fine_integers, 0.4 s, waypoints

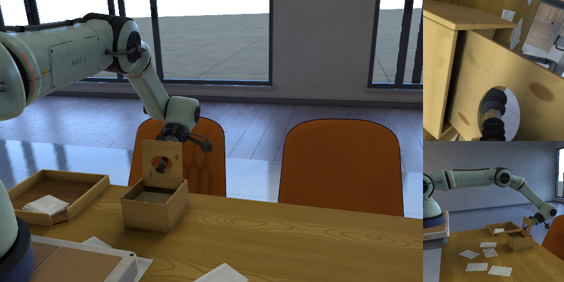R 806 -51 108, -87 2 -50, -44 -49 75, 40. Camera 23 -447 506, 89 29 -35, 30 -95 -5
80559,-5083,10768,20326,-12031,-11939,4000

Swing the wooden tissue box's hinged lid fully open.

80742,-5116,10962,20113,-11930,-12132,4000
